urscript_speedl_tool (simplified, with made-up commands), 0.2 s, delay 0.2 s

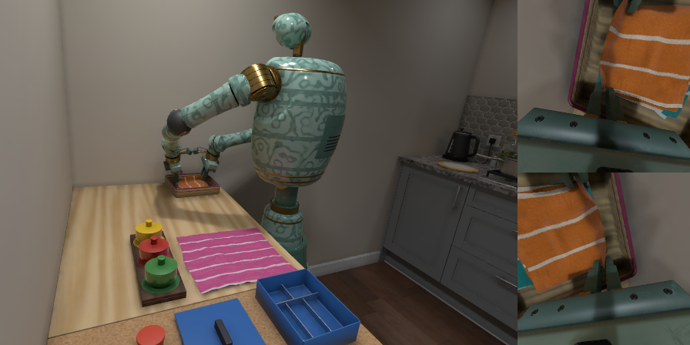R -238 497 1512, -34 92 20, -41 -34 84, 10. L -356 499 1443, 2 92 40, 48 34 -80, 10. Base. Camera 537, 3 28 96, 99 -10 0

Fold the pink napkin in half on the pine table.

right: speedl(in_tool([0.000, 0.012, 0.008, -0.02, -0.02, -0.01]), a=5)
right: rq_move(205)
left: speedl(in_tool([0.004, -0.016, 0.005, 0.05, -0.03, 0.02]), a=5)
left: rq_move(205)
set_base([0.000, 0.000, 0.00])
